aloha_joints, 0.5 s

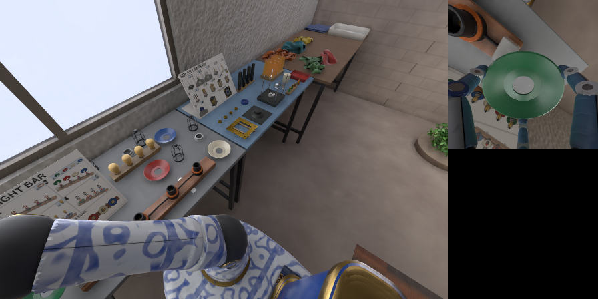R joints -56 46 -13 84 12 50 -57, 432 397 925, 2 2 -100, -11 99 2, 121, tips 0 -70 147, 59 33 147, -59 33 147. Torso joints 580. Base. Camera -12 90 1601, 40 -51 -76, -78 -62 0
[-0.971, 0.795, -0.229, 1.474, 0.209, 0.869, -1.001, 0.85, 0.000, -0.070, 0.147, 0.059, 0.033, 0.147, -0.059, 0.033, 0.147, 0.580, 0.000, 0.000, 0.000]

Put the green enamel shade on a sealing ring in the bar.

[-0.949, 0.546, -0.338, 1.874, 0.238, 0.745, -0.868, 0.75, 0.000, -0.066, 0.148, 0.051, 0.029, 0.148, -0.050, 0.029, 0.148, 0.580, 0.000, 0.000, 0.000]
